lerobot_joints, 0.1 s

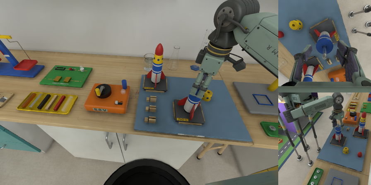R joints 82 107 -70 110 -66 101 147, 616 -168 188, 0 0 -100, -91 41 0, 70. Torso joints 571. Base. Camera 234 11 539, 67 10 -74, 14 -99 0
{"j1.pos": 82.4, "j2.pos": 107.3, "j3.pos": -70.3, "j4.pos": 109.9, "j5.pos": -66.4, "j6.pos": 101.4, "j7.pos": 147.3, "grip.pos": 58, "t1.pos": 570.5, "forward.pos": 0.0, "left.pos": 0.0, "turn_left.pos": 0.0}

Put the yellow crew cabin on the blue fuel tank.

{"j1.pos": 82.4, "j2.pos": 107.3, "j3.pos": -68.5, "j4.pos": 106.5, "j5.pos": -65.9, "j6.pos": 104.3, "j7.pos": 131.5, "grip.pos": 58, "t1.pos": 570.5, "forward.pos": 0.0, "left.pos": 0.0, "turn_left.pos": 0.0}
